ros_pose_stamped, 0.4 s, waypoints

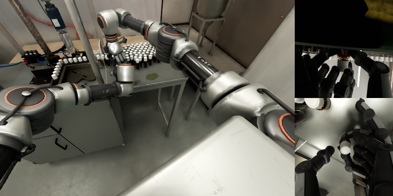R 749 -197 946, 1 0 -100, -90 -43 -1, 37, tips 0 -28 145, 23 26 146, 0 27 146, -23 26 146. L 740 -197 907, 84 -9 -53, 9 100 -2, 21, tips 0 20 144, 23 -78 145, 0 -18 145, -23 -79 145. Camera 117 -39 1368, 56 -33 -76, -50 -86 0
right_pose: {position: {x: 0.7487, y: -0.1975, z: 0.9463}, orientation: {x: -0.844, y: 0.536, z: -0.002, w: 0.003}}
right_gripper: {position: 0.0373}
right_thumb: {thumb_x: 0.0000, thumb_y: -0.0283, thumb_z: 0.1449}
right_index: {index_x: 0.0230, index_y: 0.0261, index_z: 0.1462}
right_middle: {middle_x: 0.0000, middle_y: 0.0266, middle_z: 0.1461}
right_ring: {ring_x: -0.0230, ring_y: 0.0259, ring_z: 0.1462}
left_pose: {position: {x: 0.7403, y: -0.1975, z: 0.9072}, orientation: {x: 0.035, y: 0.874, z: -0.031, w: 0.484}}
left_gripper: {position: 0.0209}
left_thumb: {thumb_x: 0.0000, thumb_y: 0.0203, thumb_z: 0.1439}
left_index: {index_x: 0.0230, index_y: -0.0780, index_z: 0.1451}
left_middle: {middle_x: 0.0000, middle_y: -0.0183, middle_z: 0.1454}
left_ring: {ring_x: -0.0230, ring_y: -0.0787, ring_z: 0.1447}

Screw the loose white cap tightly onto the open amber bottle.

right_pose: {position: {x: 0.7471, y: -0.1961, z: 0.9471}, orientation: {x: -0.986, y: 0.167, z: -0.001, w: -0.002}}
right_gripper: {position: 0.0374}
right_thumb: {thumb_x: 0.0000, thumb_y: -0.0287, thumb_z: 0.1446}
right_index: {index_x: 0.0230, index_y: 0.0257, index_z: 0.1461}
right_middle: {middle_x: 0.0000, middle_y: 0.0268, middle_z: 0.1461}
right_ring: {ring_x: -0.0230, ring_y: 0.0262, ring_z: 0.1463}
left_pose: {position: {x: 0.7403, y: -0.1974, z: 0.9073}, orientation: {x: 0.035, y: 0.874, z: -0.031, w: 0.484}}
left_gripper: {position: 0.0062}
left_thumb: {thumb_x: 0.0000, thumb_y: -0.0095, thumb_z: 0.1285}
left_index: {index_x: 0.0230, index_y: -0.0776, index_z: 0.1452}
left_middle: {middle_x: 0.0000, middle_y: 0.0252, middle_z: 0.1186}
left_ring: {ring_x: -0.0230, ring_y: -0.0783, ring_z: 0.1449}
